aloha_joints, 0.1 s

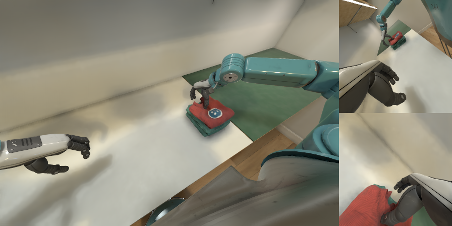R joints 91 86 -85 127 64 -62 45, 459 -366 74, -12 -1 -99, 99 2 -12, 74, tips 15 2 125, 21 92 126, 4 92 126. L joints 98 63 -79 133 95 -59 -4, 400 140 142, 0 0 -100, -28 96 0, 37, tips 15 -21 124, 21 -73 125, 4 -73 125. Torso joints 199. Base. Head -30 50. Camera 183 -38 467, 56 -32 -77, -50 -87 0
[1.709, 1.093, -1.379, 2.325, 1.653, -1.034, -0.067, 0.38, 0.015, -0.021, 0.124, 0.021, -0.073, 0.125, 0.004, -0.073, 0.125, 1.596, 1.507, -1.490, 2.208, 1.116, -1.088, 0.791, 0.78, 0.015, 0.002, 0.125, 0.021, 0.092, 0.126, 0.004, 0.092, 0.126, 0.199, 0.000, 0.000, 0.000, -0.524, 0.873]

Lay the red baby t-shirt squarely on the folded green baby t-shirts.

[1.708, 1.093, -1.379, 2.324, 1.653, -1.034, -0.067, 0.38, 0.015, -0.021, 0.124, 0.021, -0.073, 0.125, 0.004, -0.073, 0.125, 1.602, 1.489, -1.482, 2.186, 1.128, -1.097, 0.781, 0.78, 0.015, 0.002, 0.125, 0.022, 0.092, 0.126, 0.005, 0.092, 0.126, 0.199, 0.000, 0.000, 0.000, -0.521, 0.874]
